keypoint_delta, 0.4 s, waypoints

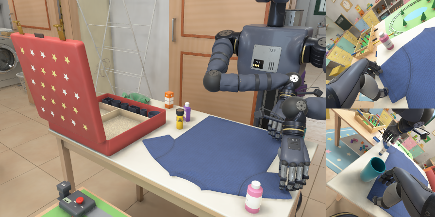R 477 508 943, 0 100 0, -55 0 -84, 47, tips 15 16 124, 21 78 126, 4 78 126, -12 78 122, -27 80 109. L 360 509 658, 0 100 0, 27 0 96, 46, tips 15 -17 124, 21 -77 125, 4 -78 126, -12 -78 122, -27 -80 109. Base. Camera 533, 0 38 92, 100 0 0

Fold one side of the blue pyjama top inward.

R504505498500500499498499501t500500500i500500500m500500500r500500500l500500500 L500504500501500504499500495t500500500i500499500m500500500r500500500l500500500 B500500500
